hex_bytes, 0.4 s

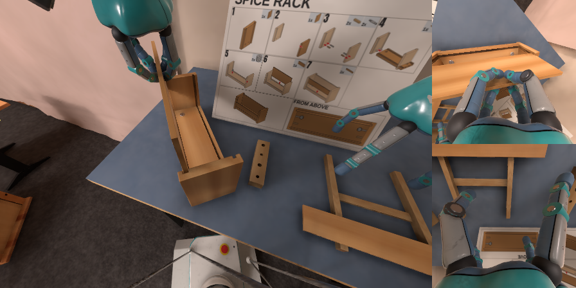R 273 206 145, 0 100 0, -45 0 89, 114, tips 0 -64 123, 92 0 112, 0 63 123, -90 0 114. L -96 118 249, -5 97 26, -88 -16 45, 6, tips 0 9 122, 9 0 122, 0 -10 122, -9 0 122. Base. Head -5 52. Camera 308, 0 79 62, 100 0 0

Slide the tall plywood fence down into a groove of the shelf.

80080080080080080017380080080080080080080080080080080080081E7E68AE80980F804FFF8008008008008008008008008007F3800800800800800800800
